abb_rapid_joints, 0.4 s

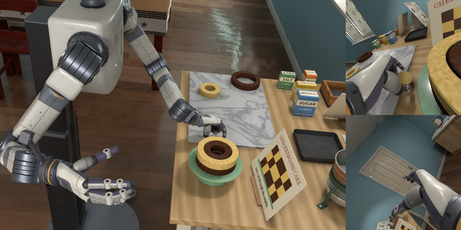R joints -36 14 83 125 -69 44 -134, 255 -560 1276, 89 42 17, 43 -90 2, 96, tips 15 -12 123, 21 106 124, 4 106 125, -13 107 122, -28 104 102. L joints 29 18 -70 98 -22 -90 108, 524 50 885, 38 -7 -92, -77 -58 -27, 33, tips 15 -13 125, 15 -80 125, 6 -44 75, -10 -41 66, -22 -39 60. Torso joints 824. Base. Camera 383 -1148 1874, -3 80 -60, 99 10 8
T_ROB_R: MoveAbsJ [-35.7,13.5,83.5,125.5,-69.0,44.3,-134.1], vmax, fine, tool0;
T_ROB_R: g_MoveTo 96.0;
T_ROB_R: Set_thumb [14.9,-12.0,123.1];
T_ROB_R: Set_index [21.1,105.6,124.2];
T_ROB_R: Set_middle [3.9,106.3,125.3];
T_ROB_R: Set_ring [-12.6,106.7,121.6];
T_ROB_R: Set_little [-28.1,104.4,102.2];
T_ROB_L: MoveAbsJ [28.6,17.7,-69.9,98.2,-22.2,-90.3,107.6], vmax, fine, tool0;
T_ROB_L: g_MoveTo 33.5;
T_ROB_L: Set_thumb [15.3,-13.4,124.6];
T_ROB_L: Set_index [15.2,-80.2,125.5];
T_ROB_L: Set_middle [6.4,-43.6,74.7];
T_ROB_L: Set_ring [-9.9,-40.7,65.7];
T_ROB_L: Set_little [-21.7,-38.7,59.6];
Set_torso [824.3];
Set_base [0.0,0.0,0.0];

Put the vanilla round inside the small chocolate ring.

T_ROB_R: MoveAbsJ [-35.6,13.4,83.4,125.4,-68.9,44.4,-134.3], vmax, fine, tool0;
T_ROB_L: MoveAbsJ [28.5,18.1,-70.3,97.5,-22.2,-89.4,108.5], vmax, fine, tool0;
T_ROB_L: g_MoveTo 26.1;
T_ROB_L: Set_thumb [15.3,-17.4,124.6];
T_ROB_L: Set_index [15.2,-75.4,125.5];
T_ROB_L: Set_middle [6.4,-43.6,74.8];
T_ROB_L: Set_ring [-9.9,-40.1,66.6];
T_ROB_L: Set_little [-21.5,-38.6,59.6];
Set_base [0.0,-0.2,0.0];
